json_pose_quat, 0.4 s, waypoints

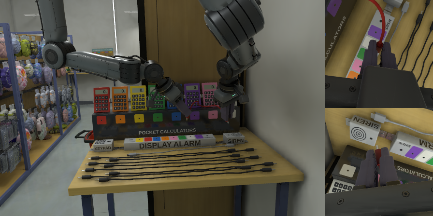R 499 -139 930, 32 29 -90, -94 20 -27, 11. L 406 -19 942, 59 -19 -79, -36 -93 -4, 10. Base. Camera -306 -734 1185, 62 75 -22, 76 -65 -4
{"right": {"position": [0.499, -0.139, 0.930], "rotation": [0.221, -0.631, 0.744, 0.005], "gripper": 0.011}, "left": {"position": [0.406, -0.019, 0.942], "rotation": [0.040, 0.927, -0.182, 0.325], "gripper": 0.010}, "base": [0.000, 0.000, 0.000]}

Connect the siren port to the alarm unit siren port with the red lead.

{"right": {"position": [0.521, -0.145, 0.936], "rotation": [0.284, -0.532, 0.793, 0.087], "gripper": 0.000}, "left": {"position": [0.450, -0.039, 0.929], "rotation": [0.052, 0.902, -0.143, 0.405], "gripper": 0.000}}
